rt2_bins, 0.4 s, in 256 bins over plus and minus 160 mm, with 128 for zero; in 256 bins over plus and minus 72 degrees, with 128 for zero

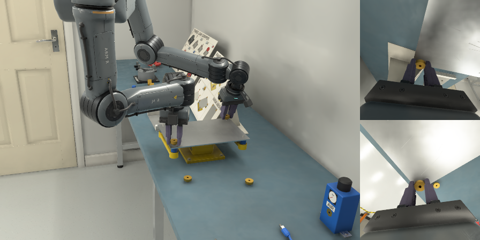R 220 35 115, 0 0 -100, 99 -15 0, 26. L 430 264 119, -12 32 -94, -94 -34 0, 24. Base. Camera 221 -1137 708, 1 92 -40, 100 -1 2

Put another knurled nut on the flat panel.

0 127 128 128 128 128 87 255 128 128 128 128 128 128 154 128 128 128
